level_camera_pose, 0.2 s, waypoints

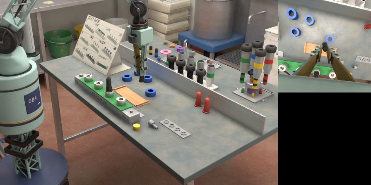R 6 790 1722, 3 100 0, 63 -2 -78, 21. Base. Camera 939, 0 47 88, 100 0 0
R501698680503600500563498422021 B500500500

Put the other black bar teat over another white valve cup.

R486695680500600500562500422019
